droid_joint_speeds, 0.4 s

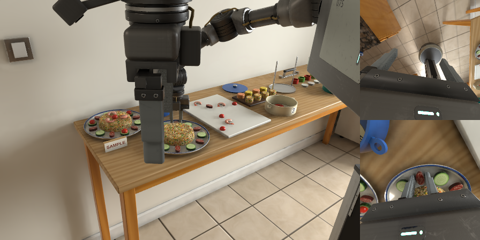R joints 72 42 -104 68 -61 -3 22, 544 -421 22, 0 -1 -100, -100 -9 0, 26. L joints 139 38 -135 99 -75 35 140, 514 369 441, 0 0 -100, 0 -100 0, 110. Torso joints 888. Camera 477 669 604, 4 -89 -46, -100 -5 1

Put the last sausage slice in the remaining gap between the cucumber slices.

[0.07, 0.09, 0.03, 0.15, -0.06, 0.00, 0.00, 0.76, 0.00, 0.00, 0.00, 0.00, 0.00, 0.00, 0.00, 0.00, 0.000]
